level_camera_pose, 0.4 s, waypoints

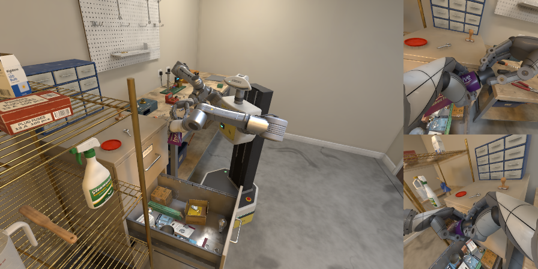R -96 478 1004, -4 66 -75, -99 -11 -4, 22, tips 15 31 134, 25 64 134, 6 75 134, -11 67 132. L -95 533 974, 6 72 69, 100 -3 -5, 15, tips 17 -37 131, 25 -72 134, 6 -65 132, -12 -73 130. Camera 1578, 3 49 87, 100 -6 0
R476620501496566425401489496022t500500500i500500500m500500500r500500500 L476633493506572569600497495015t500500500i500500500m500500500r500500500

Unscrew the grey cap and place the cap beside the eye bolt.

R477621502496566425427447457007t498517494i499496499m500494499r501496498 L476633493506573569600497495000t493470487i498522493m500503498r500503500
